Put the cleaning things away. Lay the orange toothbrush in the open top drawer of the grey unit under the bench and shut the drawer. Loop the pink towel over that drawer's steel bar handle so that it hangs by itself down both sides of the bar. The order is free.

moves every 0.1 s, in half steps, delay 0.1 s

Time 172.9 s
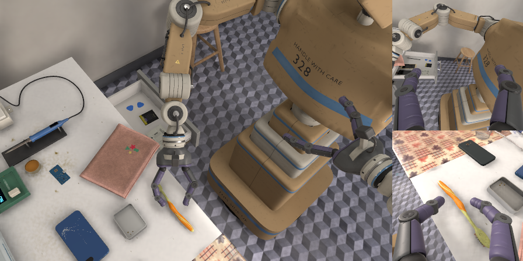C558 R500699314502560420400500497045t500469646i500530647e506635422 L577632339462531587583470547126t500575646i500426647e667606281

hold
hold
hold
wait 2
R502500502
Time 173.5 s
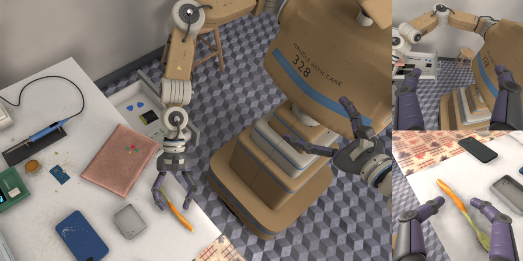C558 R500700314502560420400500497045t500469646i500530647e506635422 L577632339462531587583470547126t500575646i500426647e667606281

R502504502
R504508503
R501508504e506498491
R501510504
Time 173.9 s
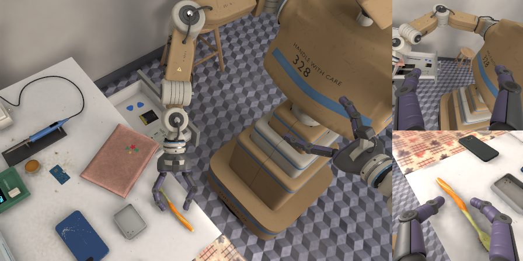C558 R500702314502560420400500497045t500469646i500530647e507636421 L577632339462531587583470547126t500575646i500426647e667605281

R500508502
R502510502500500498500
R501496504500500500500
hold
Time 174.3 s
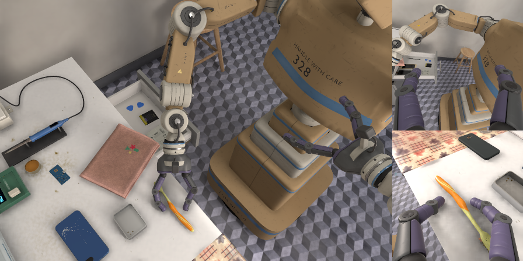C558 R500703314502560420400500497045t500469646i500530646e507636421 L577632339462531587583470547126t500575646i500426647e667605281

hold
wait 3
Rt500504500i500495500
hold
Rt500504500i500495500
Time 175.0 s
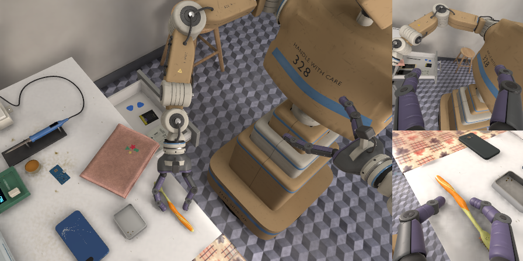C558 R500703314502560420400500497038t500472646i500527646e507636421 L577632339462531587583470547126t500575646i500426647e667605281

Rt500504500i500495500
Rt500504500i500495500
Rt500504500i500495500
Rt500504500i500495500
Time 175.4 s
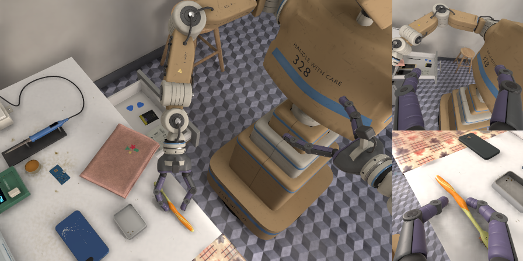C558 R500703314502560420400500497028t500477646i500521646e507636421 L577632339462531587583470547126t500575646i500426647e667605281

Rt500504500i500495500
Rt500504500i500495500
Rt500504500i500495500
Rt500504500i500495500
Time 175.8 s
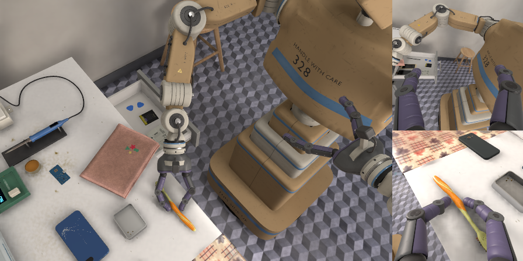C558 R500703314502560420400500497018t500482646i500516647e507636421 L577632339462531587583470547126t500575646i500426647e667605281

Rt500504500i500495500
Rt500502499i500495498
Rt500506497i500489495
Rt500510495i500484492
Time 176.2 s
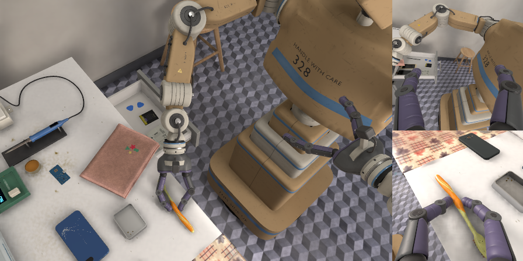C558 R500703314502560420400500497011t500484645i500512646e507636421 L577632339462531587583470547126t500575646i500426647e667605281

Ri500487494
Rt500506499i500495499
Rt500504499i500498500
hold
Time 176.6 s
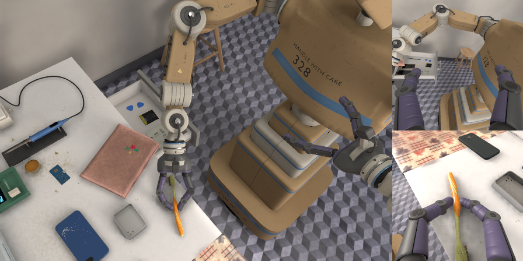C558 R500703314502560420400500497008t500486645i500510645e507636421 L577632339462531587583470547126t500575646i500426647e667605281

Rt500505499i500495499
hold
R502494502
R502484502500500498500
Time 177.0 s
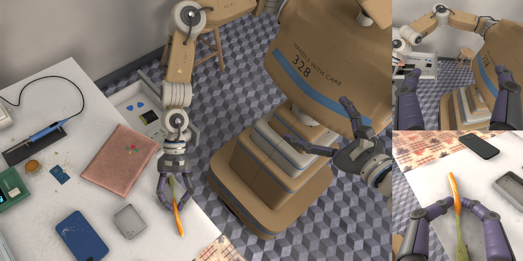C558 R500703314502560420400500497008t500486646i500511646e507635421 L577632339462531587583470547126t500575646i500426647e667605281

R503468507500502498500t500506498i500493498
R510452524500506498500
R519444544501512496500
R523448570501520492500
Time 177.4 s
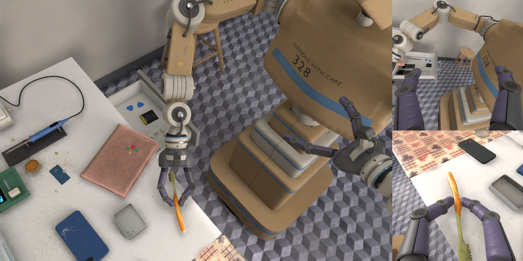C558 R502694318499560420400501502008t500486646i500511646e504629426 L577632339462531587583470547126t500575646i500426647e667605281

R518464590502524490500t500507497i500491496
R508492603504528490500t500508496i500489495
R501516609504530488500t500510496i500487495
R497528611504530488500t500511495i500486494
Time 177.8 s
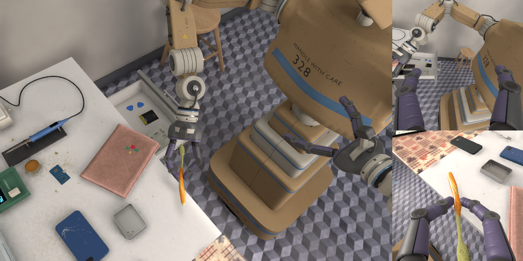C558 R504692337488561422403508521007t500487645i500510646e500624442 L577632339462531587583470547126t500575646i500426647e667606281

R494532613504530488500t500512495i500484493
R494532613504530490500i500483492
R495532611504530490500e497510570
R495534611504530488500
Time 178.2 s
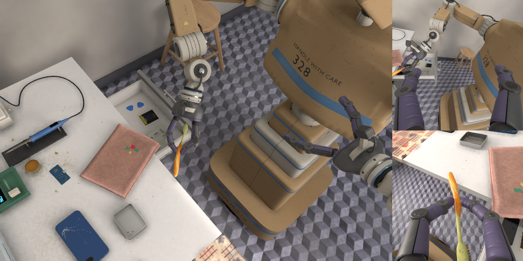C558 R502699360477564427410514541006t500487645i500510646e498627458 L577632339462531587583470547126t500575646i500426647e667606281

R491532606504530490500
R483538607505530493500
R472542599505528495500e516540579
R459548591505526497500t500510495i500486494
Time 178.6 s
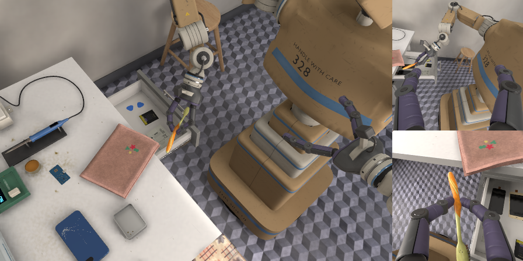C558 R498706382466568435422518559006t500487645i500510646e500633475 L577632339462531587583470547126t500575646i500426647e666606281

R447550581504524501500t500506497i500492497
R436554573506520503500t500505498i500494498
R431556564505518505500
R428556559505518507500
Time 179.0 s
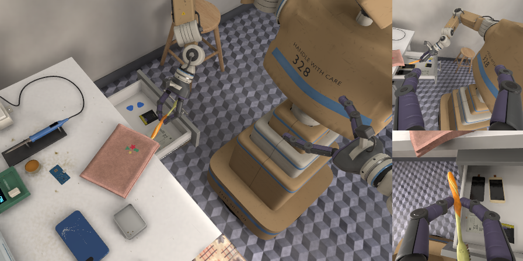C558 R485718397456569443431515571008t500486645i500510646e504640487 L577631339462531587583470547126t500575646i500426647e666606281

R426556559505518507500t500507497i500492497
R426556559505516507500t500509497i500490496
R426556559503516507500t500510496i500488495e499518492
R426554557503516507500t500511495i500486494
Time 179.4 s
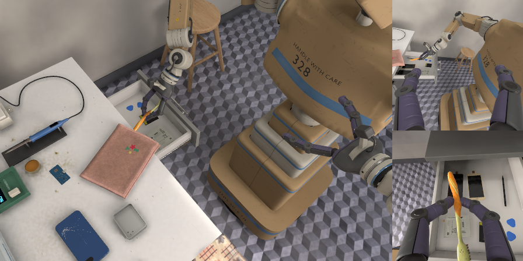C558 R469730409447569451440510579007t500487645i500510646e505644488 L577631339462531587583470547126t500575646i500426647e666606281

R427554555505518507500t500512495i500484493
R428554556505518507500i500483492
R431556552505516507500t500512495
R441554539503510505500
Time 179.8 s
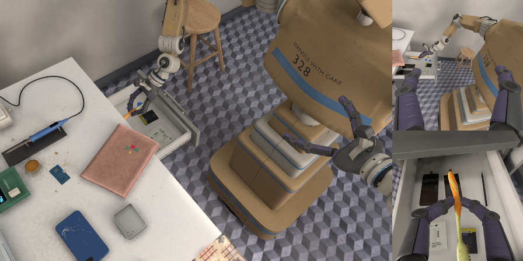C558 R454742421439568460449505586006t500487645i500510646e505649484 L577632339462531587583470547126t500575646i500426647e666605281

R456554523503506505500
R470550509503502505500
R478550501504498503500
R483548493502496502500
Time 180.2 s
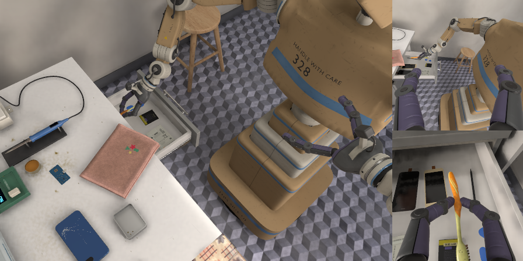C558 R446754424437567462450502587006t500487645i500510646e504657477 L577632339462531587583470547126t500575646i500426647e666605281

R487548490502494502500
R492546489502494502500
R492538489502494500500
R497522493
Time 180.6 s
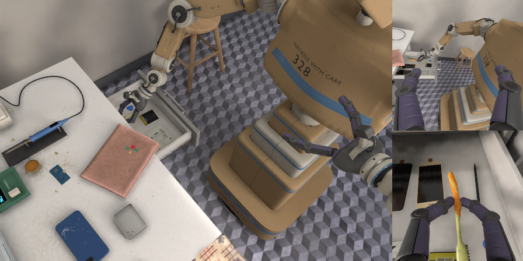C558 R443764422438567460446500584006t500487645i500510646e507667469 L577632339462531587583470547126t500575646i500426647e666605281

hold
Rt500510495i500486494
Rt500506497i500492497
Rt500505498i500494498
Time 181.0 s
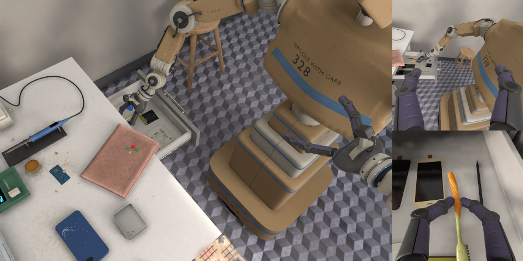C558 R443765421438567460446500584007t500487645i500510646e507668468 L577631339462531587583470547126t500575646i500426647e666605281

hold
hold
R500496498
hold
hold
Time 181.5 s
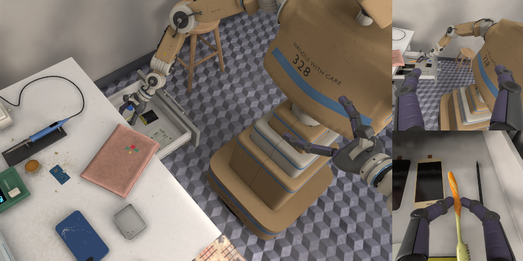C558 R443765421438567460446500584008t500487645i500511646e507668467 L577632339462531587583470547126t500575646i500426647e666605281

hold
R500500502
R498502502500500502500
R498506500
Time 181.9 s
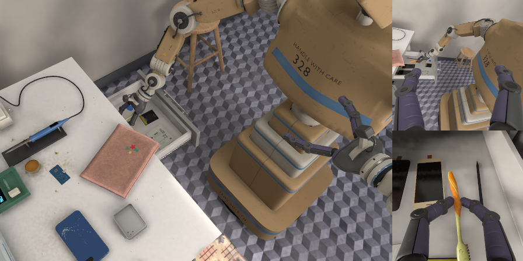C558 R442766421438567460446500584008t500487645i500511646e507669467 L577632339462531587583470547126t500575646i500426647e666605281

R496506501
R496506501
R498506502
R502508500
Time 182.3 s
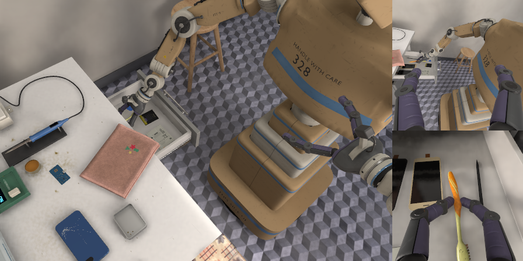C558 R441768421438567460446500584008t500487645i500511646e509672465 L577632339462531587583470547126t500575646i500426647e666605281

R502510500
R502508500
R502508500
R502508500
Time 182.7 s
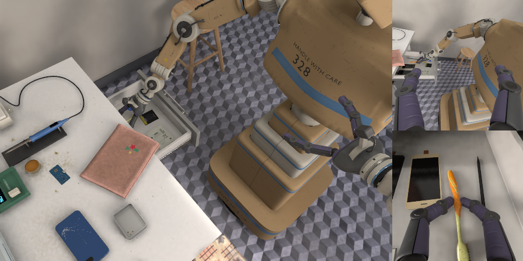C558 R441770421438567460446500584008t500487645i500511646e510674463 L577632339462531587583470547126t500575646i500426647e666605281

R502510500
R502496500t500507498i500491497
hold
R502496502
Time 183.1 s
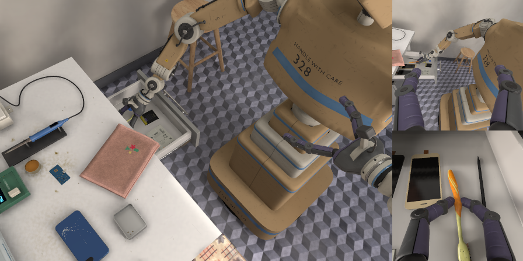C558 R441770421438567460446500584007t500488645i500511646e510675463 L577632339462531587583470547126t500575646i500426647e666605281

Rt500506497i500490496
hold
hold
R502494500t500503499i500495499
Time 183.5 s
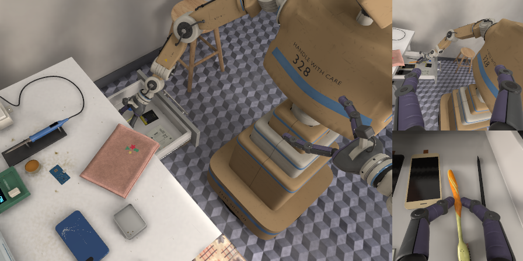C558 R441770421438567460446500584007t500487645i500511646e510674463 L577632339462531587583470547126t500575646i500426647e666605281

Rt500500501i500500501
Rt500498500i500502500
R502494498t500496500i500504500
Rt500492499i500509499
